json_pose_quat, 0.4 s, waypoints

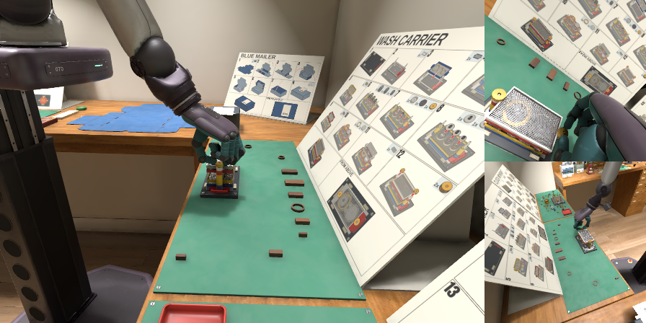R 526 -52 949, 0 0 -100, 99 17 0, 4, tips 18 33 106, 18 60 108, 6 44 72, -10 40 64, -22 40 58. Base. Camera 690 -547 1186, -21 89 -39, 97 24 3
{"arm": {"position": [0.526, -0.052, 0.949], "rotation": [0.001, 0.645, 0.764, 0.000], "gripper": 0.004, "thumb": [0.018, 0.033, 0.106], "index": [0.018, 0.060, 0.108], "middle": [0.006, 0.044, 0.072], "ring": [-0.010, 0.040, 0.064], "little": [-0.022, 0.040, 0.058]}, "base": [0.000, 0.000, 0.000]}

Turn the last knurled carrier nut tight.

{"arm": {"position": [0.525, -0.051, 0.948], "gripper": 0.009, "thumb": [0.013, 0.032, 0.106], "index": [0.024, 0.064, 0.108], "little": [-0.021, 0.040, 0.058]}}
